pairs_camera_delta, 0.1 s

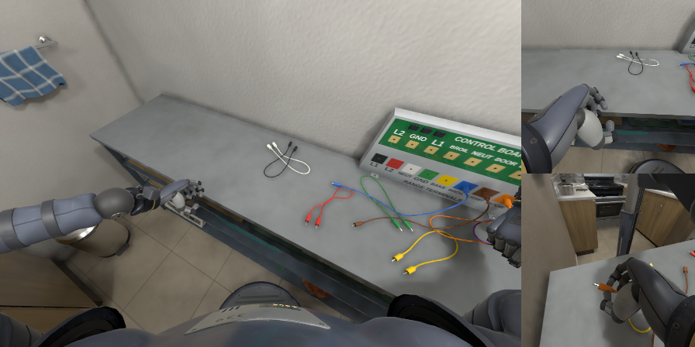R 655 227 446, 24 91 33, -90 34 -27, 2, tips 18 35 106, 18 57 108, 7 46 62, -10 43 56, -22 42 51. L -194 94 571, 57 57 59, -14 78 -61, 13, tips 17 -27 107, 17 -67 107, 7 -44 74, -10 -40 66, -22 -39 60. Base. Head -2 52. Camera 597, 0 -62 -79

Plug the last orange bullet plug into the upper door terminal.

R: position x=-11 y=-8 z=-5 rotation rx=+0.0 ry=+5.4 rz=+7.3 grip=-2 thumb thumb_x=+1 thumb_y=+14 thumb_z=-8 index index_x=+3 index_y=-15 index_z=-9 middle middle_x=+0 middle_y=+0 middle_z=+0 ring ring_x=+0 ring_y=+0 ring_z=+0 little little_x=+0 little_y=+0 little_z=+0 | L: position x=+0 y=+0 z=+0 grip=+1 thumb thumb_x=+0 thumb_y=+0 thumb_z=+0 index index_x=+1 index_y=+0 index_z=+0 middle middle_x=+0 middle_y=+0 middle_z=+0 ring ring_x=+0 ring_y=+0 ring_z=+0 little little_x=+0 little_y=+0 little_z=-1 | base forward=+0 left=+0 turn_left=+0.0
